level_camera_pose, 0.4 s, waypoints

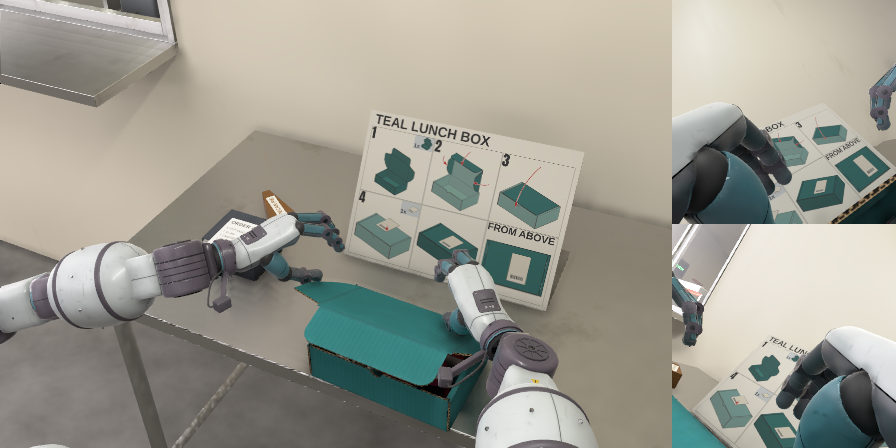R 145 885 948, -20 69 69, -5 -71 70, 48, tips 22 24 153, 30 93 155, 6 93 155. L -66 879 1050, 67 69 27, -57 72 -41, 43, tips 23 -30 152, 30 -93 155, 6 -93 154. Base. Camera 1023, -3 61 79, 100 5 0
R536721487480569569495429570048t500500500i500500500m500500500 L483720512567569527443572459043t500500500i500500500m500500500 B500500500

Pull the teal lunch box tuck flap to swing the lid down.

R537722489476575562499436577054t501495500 L473722516567569527443571459058t499512502m499500500
